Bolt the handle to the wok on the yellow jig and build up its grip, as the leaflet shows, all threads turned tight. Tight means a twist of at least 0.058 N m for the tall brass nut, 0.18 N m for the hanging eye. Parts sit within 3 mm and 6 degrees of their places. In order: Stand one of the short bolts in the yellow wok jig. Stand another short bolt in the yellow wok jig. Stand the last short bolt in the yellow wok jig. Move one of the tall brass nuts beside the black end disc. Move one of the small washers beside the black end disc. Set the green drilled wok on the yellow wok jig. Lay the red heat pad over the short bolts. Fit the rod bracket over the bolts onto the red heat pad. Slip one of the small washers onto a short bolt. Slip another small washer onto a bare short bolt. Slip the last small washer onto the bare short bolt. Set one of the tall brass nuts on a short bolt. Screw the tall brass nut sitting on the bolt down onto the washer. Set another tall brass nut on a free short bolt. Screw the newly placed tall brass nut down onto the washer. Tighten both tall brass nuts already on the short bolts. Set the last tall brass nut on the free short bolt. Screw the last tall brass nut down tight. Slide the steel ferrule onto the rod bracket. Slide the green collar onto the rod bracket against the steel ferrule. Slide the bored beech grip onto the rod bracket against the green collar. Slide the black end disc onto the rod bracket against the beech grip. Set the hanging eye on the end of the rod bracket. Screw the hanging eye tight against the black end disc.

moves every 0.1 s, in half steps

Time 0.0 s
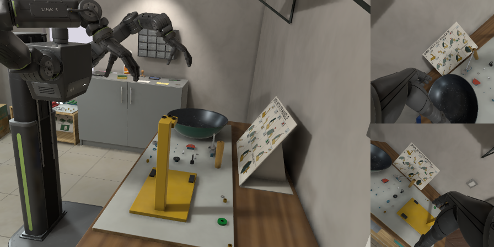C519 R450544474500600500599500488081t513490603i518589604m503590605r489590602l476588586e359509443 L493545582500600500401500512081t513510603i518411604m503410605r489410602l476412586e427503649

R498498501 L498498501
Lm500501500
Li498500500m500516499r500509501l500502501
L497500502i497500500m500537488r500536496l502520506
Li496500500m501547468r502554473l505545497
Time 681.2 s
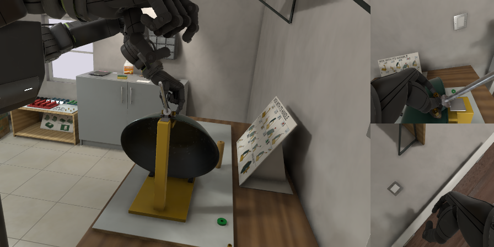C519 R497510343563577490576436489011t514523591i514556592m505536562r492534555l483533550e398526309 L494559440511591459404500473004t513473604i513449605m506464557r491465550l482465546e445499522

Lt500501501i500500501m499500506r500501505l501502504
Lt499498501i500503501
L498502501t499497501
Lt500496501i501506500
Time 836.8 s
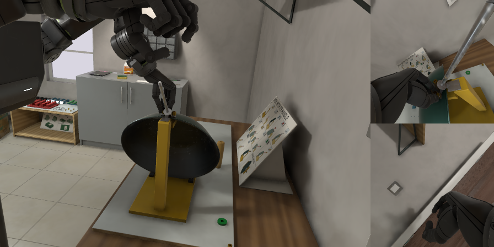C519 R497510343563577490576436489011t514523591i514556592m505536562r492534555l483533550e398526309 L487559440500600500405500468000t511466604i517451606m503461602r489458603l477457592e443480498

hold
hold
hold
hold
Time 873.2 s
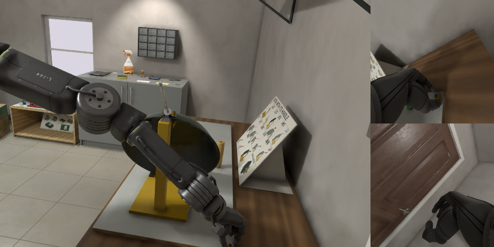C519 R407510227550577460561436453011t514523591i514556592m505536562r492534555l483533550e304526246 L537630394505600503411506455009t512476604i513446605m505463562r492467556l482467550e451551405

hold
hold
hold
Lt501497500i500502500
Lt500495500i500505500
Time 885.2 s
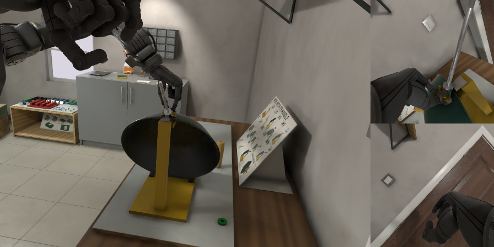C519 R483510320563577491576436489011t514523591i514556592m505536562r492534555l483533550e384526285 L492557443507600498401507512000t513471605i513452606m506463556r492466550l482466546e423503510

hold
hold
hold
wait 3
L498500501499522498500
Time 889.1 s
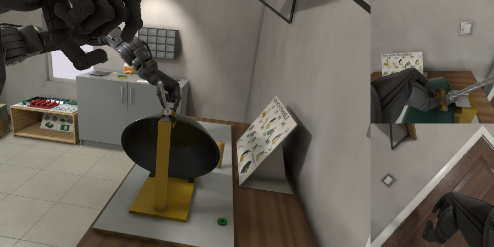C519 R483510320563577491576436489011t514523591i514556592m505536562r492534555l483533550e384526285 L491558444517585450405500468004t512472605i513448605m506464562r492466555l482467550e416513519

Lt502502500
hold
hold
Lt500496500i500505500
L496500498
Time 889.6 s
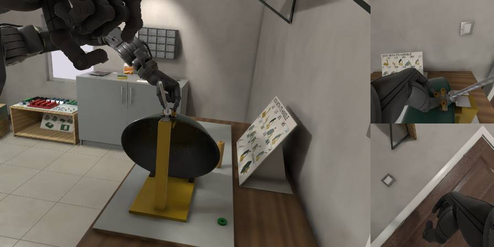C519 R483510320563577491576436489011t514523591i514556592m505536562r492534555l483533550e384526285 L491558444517585450405500468003t513472604i513449605m506464562r492466555l482467550e416513519

Lt500496500i501505500
L497500499i501504499l500500499
Lt501496499i501505498m500500498r500500498l500500498
Lm500500497
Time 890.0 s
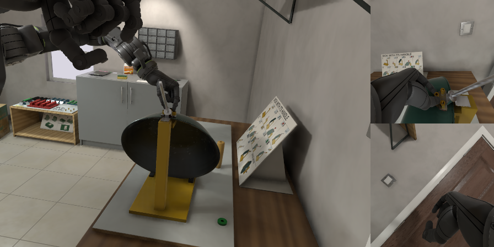C519 R483510320563577491576436489011t514523591i514556592m505536562r492534555l483533550e384526285 L491558444517585450405500468001t512471605i513451606m506464562r492466555l482467550e416513519

Lt501496498r500500497l501500498
L497500499m500500497l501500498
L499500498500514500500e501494497
L500502500501536502500
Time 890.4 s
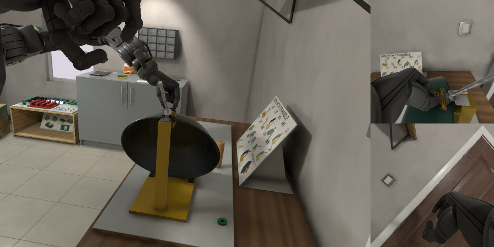C519 R483510320563577491576436489011t514523591i514556592m505536562r492534555l483533550e384526285 L491558444516585449405500470001t513470604i513451605m506463558r492466552l483467547e416513519

L503500501501558502500r500499499l500499499
L504500502500568500500
L506498501499572498500
L507498500499574498500
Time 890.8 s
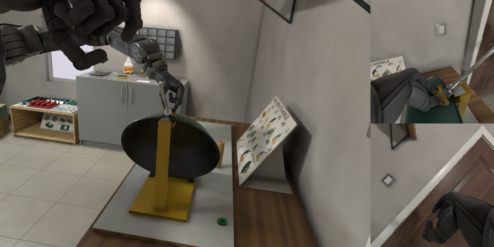C519 R483510320563577491576436489011t514523591i514556592m505536562r492534555l483533550e384526285 L492559444494585448401499510000t513470604i513451605m506463558r492465551l482466546e415513520

L506496498499574498500
L505496497499574498500
L501496494496562498500
L498496497496540498500
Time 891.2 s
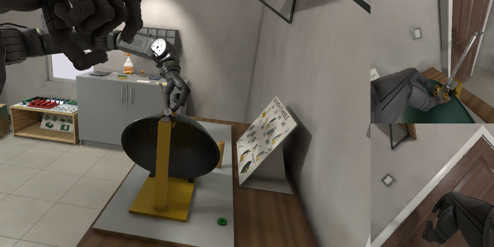C519 R483510320563577491576436489011t514523591i514556592m505536562r492534555l483533550e384526285 L492559444474585454412499548001t514470604i513451605m506463558r492465551l482466546e420518517

hold
hold
hold
hold
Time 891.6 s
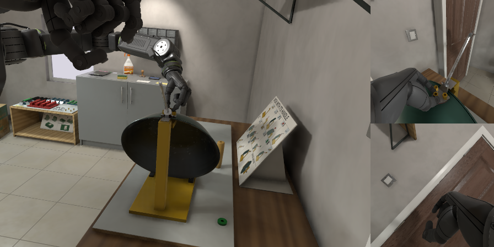C519 R483510320563577491576436489011t514523591i514556592m505536562r492534555l483533550e384526285 L492559444472585454415500552001t513470604i513451605m506463558r492465551l482466546e421519516

L497498499
Lt500497499i501503499
Lt500499500i500501500
L497496499500498500500t500501500i500499500
L496496501500496500500t500501500i500499500
L497496502500488500500t500501500i500499500
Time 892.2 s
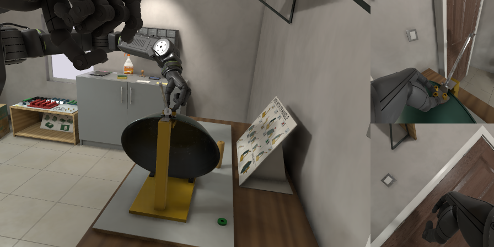C519 R483510320563577491576436489011t514523591i514556592m505536562r492534555l483533550e384526285 L492558444473585454414500551002t513472604i513450605m506463558r492465551l482466546e421519516

L495498503502464499500
L492500503503436501500e468464521
L489500502502416499500e466450518
L486496500500408500500i499499500
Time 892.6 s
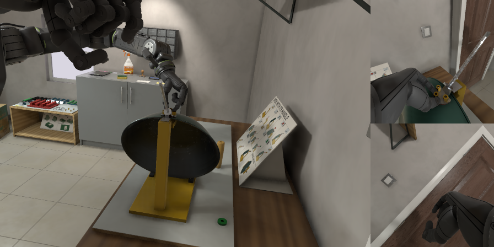C519 R483510320563577491576436489011t514523591i514556592m505536562r492534555l483533550e384526285 L492559444484585451404499529003t513472604i513450606m506463558r492465551l482466546e416514519

L486496497497408499500
L491496497496410498500i500499500
L497494499498434497500
L500494500t501500500
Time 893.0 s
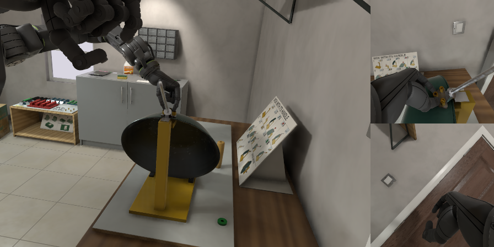C519 R483510320563577491576436489011t514523591i514556592m505536562r492534555l483533550e385526285 L491559444511585449402499478003t512472604i513448606m506463558r492465551l482466546e415510519

hold
hold
hold
Lt502500500
Lt500497501i500505500m499500505r500501504l500501504
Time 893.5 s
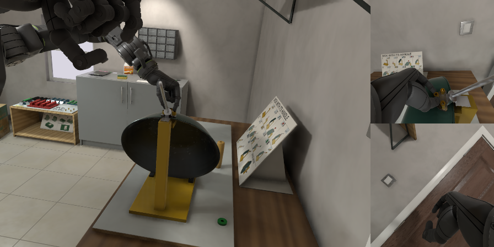C519 R483510320563577491576436489011t514523591i514556592m505536562r492534555l483533550e385526285 L491558444516585450405500468003t513472604i513448606m506463558r492465551l482466546e416510519

L497500499
Lt500501500i501506500
Lt501496498i501505498m500499500
Lm500500498r500500498l500500498
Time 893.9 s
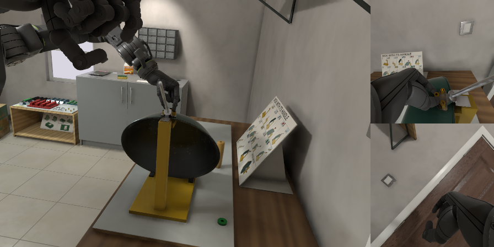C519 R483510320563577491576436489011t514523591i514556592m505536562r492534555l483533550e385526285 L491558444516585450405500468001t512471605i513451606m505464563r492466555l482467550e416510519

Lt501495499m500500497
L499500498500512500500r500500497
L500502500500536500500m500500497l500499498
L503502501500558500500e491502508
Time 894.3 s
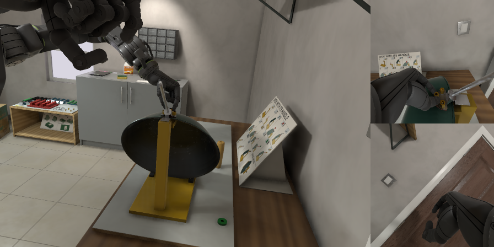C519 R483510320563577491576436489011t514523591i514556592m505536562r492534555l483533550e385526285 L491558444513585449403499475001t513470604i513451605m505463559r492466552l482467548e415510519

L504500502500570500500r499499499
L507498500499572498500
L506498498499572498500
L505498497499574498500
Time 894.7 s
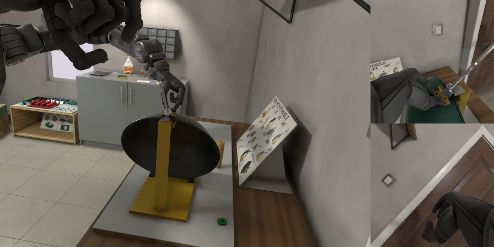C519 R483510320563577491576436489011t514523591i514556592m505536562r492534555l483533550e384526285 L492559444491585449401499516001t513470605i513451605m505463558r491466551l482466547e416512519

L504496495499576498500
L502496496496564498500
L498496497496540498500
hold
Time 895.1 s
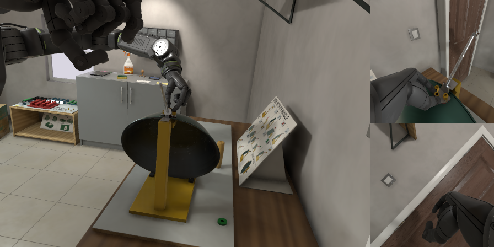C519 R483510320563577491576436489011t514523591i514556592m505536562r492534555l483533550e384526285 L492559444473585454414499550001t513471605i513451605m505463558r491465551l482466547e421517516

hold
hold
hold
hold
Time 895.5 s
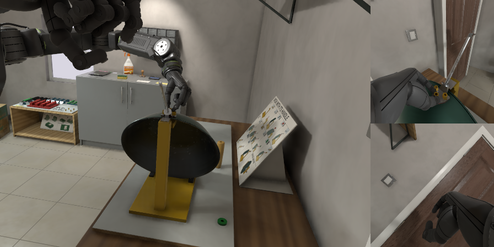C519 R483510320563577491576436489011t514523591i514556592m505536562r492534555l483533550e384526285 L492558444472585455415500552001t513470605i513451605m505463558r491465551l482466547e421518516

Lt500497499i500503499
L497498499500498500500t500499500i500501500
L497496499500494500500t500501500i500499500
L496496501500488500500t500501500i500499500
L495498503502464499500t500502500i500498500e480476513
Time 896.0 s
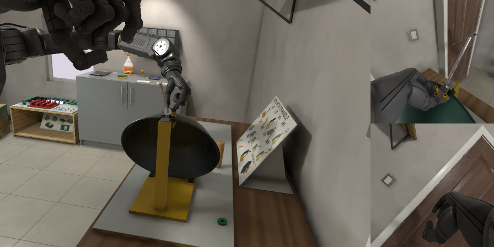C519 R483510320563577491576436489011t514523591i514556592m505536562r492534555l483533550e384526285 L492558444474585454413500550002t513472605i513450605m505463558r491465551l482466547e421517516

L492498503502436499500i500498500
L489498502500416500500e466454518
L486496500500410500500m500500502r500500501l500500501e476466511
L487496499497406499500r500500502l500501502e491478501
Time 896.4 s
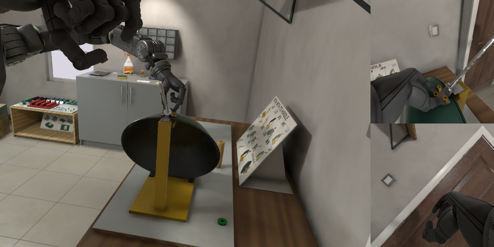C519 R483510320563577491576436489011t514523591i514556592m505536562r492534555l483533550e384526285 L492559444491585449401499517005t512473605i513449605m505463558r491465551l482466547e415511520

L493496497498410497500
L499494498498434497500m500500502
L499494498498464497500m500500501r500500501
hold
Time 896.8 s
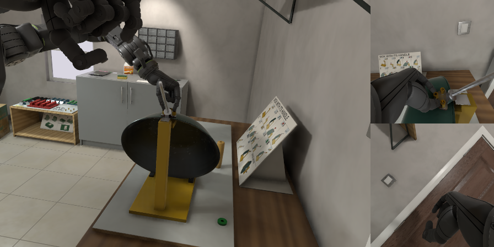C519 R483510320563577491576436489011t514523591i514556592m505536562r492534555l483533550e385526285 L491558444516585450405500470007t509475605i513448606m505463561r491466554l482467549e416509519

Lt504498499
Lt505498499
Lt506497499
L502500499t504498500i500505500m500500502r500501502l501500501
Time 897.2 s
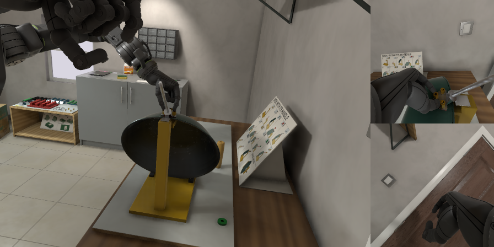C519 R483510321563577491576436489011t514523591i514556592m505536562r492534555l483533550e385526285 L491558444517585450405500468007t509475604i513448606m505463561r491466554l482467549e416509519

Lt503499500
Li500506500r500500501
Li501506500
Lt504495499i501504498m500500499
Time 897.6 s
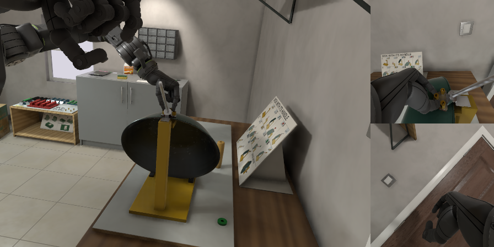C519 R483510320563577491576436489011t514523591i514556592m505536562r492534555l483533550e384526285 L491558444517585450405500469006t509476604i513453606m505463563r491466555l482467550e416509518

Lt504493499i501505498m500500497r500500498l500500499
Ll500500498
Lt502495499m500500497r500500497
Li501505498m500500497l500500498
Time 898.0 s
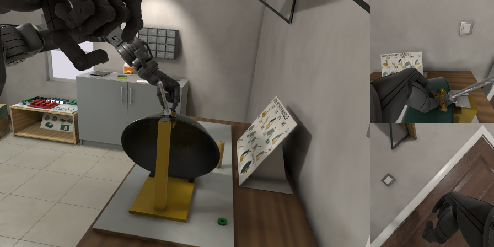C519 R483510320563577491576436489011t514523591i514556592m505536562r492534555l483533550e384526285 L492558444517585450405500468002t511473604i514453606m505463560r491466553l482467548e416509518

Lr500499498l500499498
hold
L497500499r500499499
L497500499500512500500
L500502500500536500500
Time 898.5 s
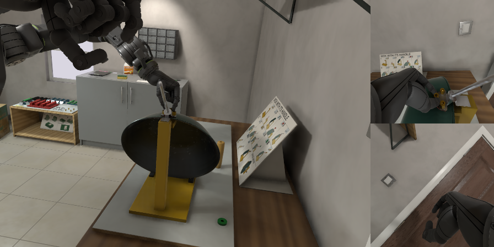C519 R483510320563577491576436489011t514523591i514556592m505536562r492534555l483533550e384526285 L492558444516585449405500470002t511472604i514453605m505463558r492465551l482466546e416509518

L503500501500558500500
L504500502500570500500e497518507
L506498501499572498500
L506498498499574498500
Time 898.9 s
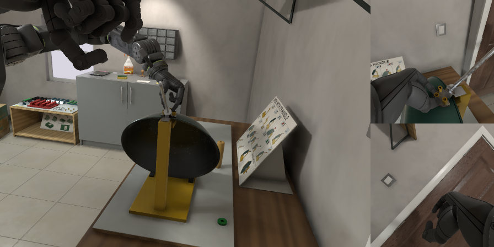C519 R483510320563577491576436489011t514523591i514556592m505536562r492534555l483533550e384526285 L492559444493585448401499511002t512473604i514453605m505463558r492465551l482466546e415512520

L506498498499574498500t499497500
L505498497499574498500
L501496494498562497500
L497496495496540498500t500497499
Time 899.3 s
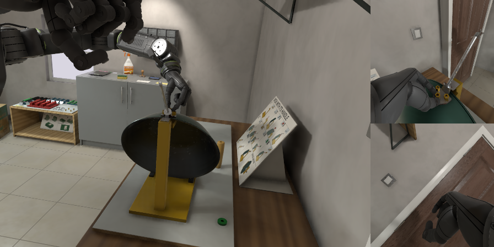C519 R483510320563577491576436489011t514523591i514556592m505536562r492534555l483533550e384526285 L493559444475585453411499545001t511472605i514455605m505463557r492465551l482466546e420517517

hold
hold
hold
hold
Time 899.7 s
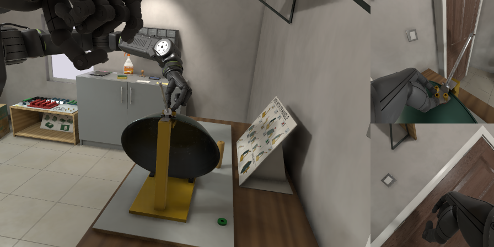C519 R483510320563577491576436489011t514523591i514556592m505536562r492534555l483533550e384526285 L492558444472584454415500552001t510472604i514454605m505463557r492465551l482466546e421518516

L494498499502498499500i500503499
L494498499502496499500t500499500i500501500
L494498499502494499500t500501500i500499500
L493498500500490500500t500502500i500499500
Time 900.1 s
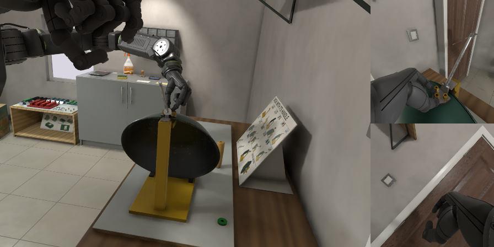C519 R483510320563577491576436489011t514523591i514556592m505536562r492534555l483533550e384526285 L492558444474585454413500550002t510472604i514453605m505463557r492465551l482466546e421518516

L493498500501466502500t500502500i500499500
L492498503503440501500e470466520
L491498501502422499500t501500500e468450517
L488498501499416498500i500500499e474460512
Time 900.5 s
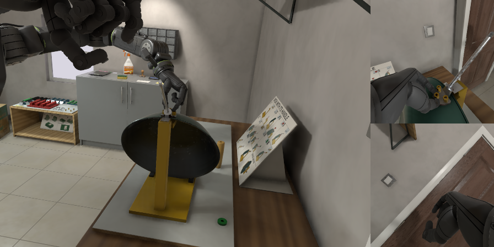C519 R483510320563577491576436489011t514523591i514556592m505536562r492534555l483533550e384526285 L492559444490586449402499519003t510474604i514452605m505463557r492465551l482466546e417514519

L487498499497414499500t500499500e487482506
L490496499497416499500e502494496
L497494502498438497500e507496493
hold
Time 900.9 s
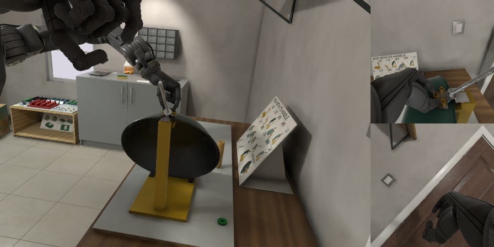C519 R483510320563577491576436489011t514523591i514556592m505536562r492534555l483533550e384526285 L491558444512585449403500476003t510473604i514451605m505463557r492465551l482466546e415511520

hold
L497498499500496500500
hold
hold
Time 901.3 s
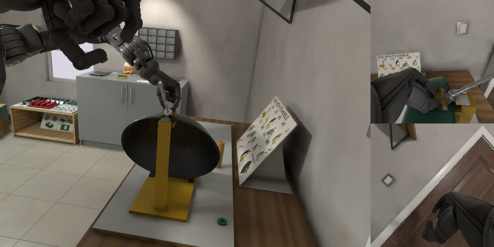C519 R483510320563577491576436489011t514523591i514556592m505536562r492534555l483533550e384526285 L491558444514585449404500473003t510473604i514451605m505463557r492465551l482466546e415511519

hold
hold
hold
Lt503495500i500502501m500500505r500501504l501501504
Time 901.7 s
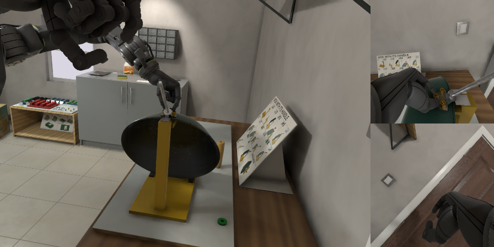C519 R483510320563577491576436489011t514523591i514556592m505536562r492534555l483533550e384526285 L491558444514585449404500473003t510473604i514451605m505463558r492465551l482466546e416511519

L497500499
L496502498t502497500i500500501
L496502498500506500500t501497499i501504498m500500501
L497502499500532500500i501506497m500500497r500500498l500500498
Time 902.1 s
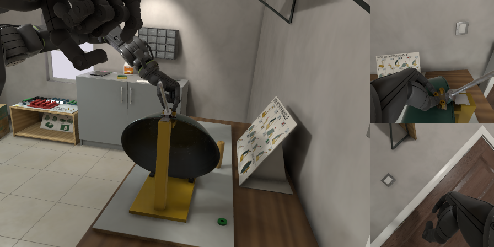C519 R483510320563577491576436489011t514523591i514556592m505536562r492534555l483533550e384526285 L491559444513585449403500475001t512470604i514451606m505463562r492466555l482467550e416511519

L501502502501560502500t500495499i501508498
L506500501500582500500
L508498502499590498500i501507498m500500497r500500498l500500498
L509498499498594497500t499495499r500500498
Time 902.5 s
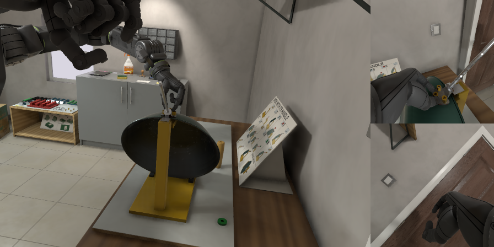C519 R483510320563577491576436489011t514523591i514556592m505536562r492534555l483533550e384526285 L492559444488585449402498520000t512471605i514452606m505463558r492466552l482467547e416513520

L507496496496590498500
L504496495496566498500
L499496496496538498500m500500499r500499499l500499499
hold
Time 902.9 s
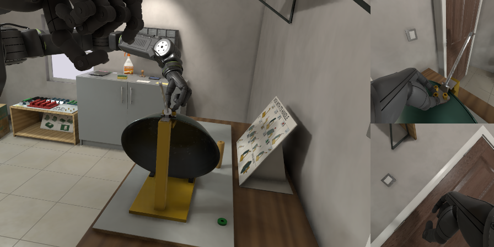C519 R483510320563577491576436489011t514523591i514556592m505536562r492534555l483533550e384526285 L492559444472585455415500553001t512471605i514453605m505463557r492466551l482467546e421518516

hold
hold
hold
hold
L498498501500498500500t500495499i500504499
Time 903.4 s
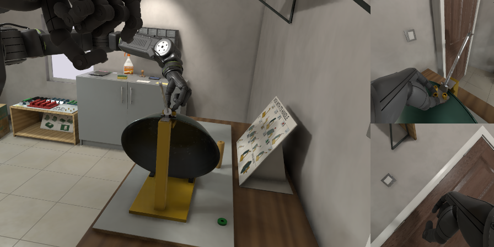C519 R483510320563577491576436489011t514523591i514556592m505536562r492534555l483533550e384526285 L492559443471585455416500554001t511471605i514453605m505463556r492465551l482466546e422519515

L497496502500496500500t500498500i500501500
L497496502500494500500t500501500i500499500
L497496502500488500500i500499500
L495498503502466499500t500502500i500498500e482476512
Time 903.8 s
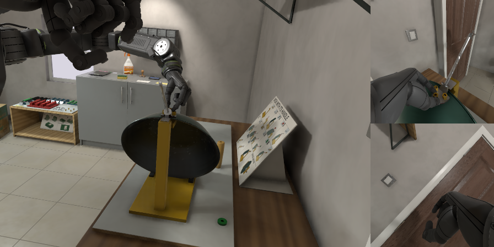C519 R483510320563577491576436489011t514523591i514556592m505536562r492534555l483533550e384526285 L492558444473585454414500551003t511472605i514451606m505463556r492465551l482466546e421518516

L493498504502440499500t500503500i500498500
L489498502500420500500
L487498499498412501500t501501500m500500502r500500502l500500501e474468515
L487496499497410499500i499499500r500501502
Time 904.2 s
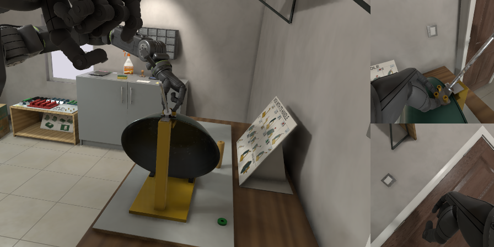C519 R483510320563577491576436489011t514523591i514556592m505536562r492534555l483533550e384526285 L492559444489585449402499520006t511475605i514450606m505463556r492465551l482466546e415512519

L493496500499414498500r500501502
L498494501498438497500t501499499m500500502r500500502l500500501
L500494500498466497500l500500501
Lm500500502r500500501l500500501
